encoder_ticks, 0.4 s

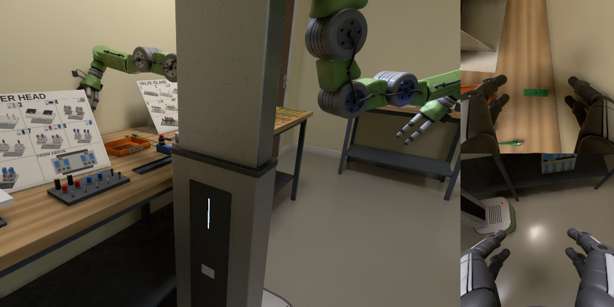R joints 41 20 67 16 135 163 84, 501 -419 150, 7 50 -87, 99 -14 0, 100, tips 18 -58 147, 18 58 147, -18 58 147, -18 -58 147. L joints 89 51 34 12 112 115 -46, -38 819 164, -50 5 -87, 10 100 0, 100, tips 18 58 146, 18 -58 147, -18 -58 147, -18 58 146. Torso joints 726. Base. Camera -680 -374 397, 80 50 -34, 54 -84 4
2512,2276,2813,2233,3581,3906,3000,100,18,-58,147,18,58,147,-18,58,147,-18,-58,147,3066,2631,2435,2186,3320,3359,1521,100,18,58,146,18,-58,147,-18,-58,147,-18,58,146,726,0,0,2048

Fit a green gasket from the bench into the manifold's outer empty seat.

2511,2274,2792,2253,3589,3898,3007,100,18,-58,147,18,58,147,-18,58,147,-18,-57,147,3065,2629,2423,2192,3325,3350,1531,100,18,58,146,18,-58,147,-18,-58,147,-18,58,146,726,0,0,2048
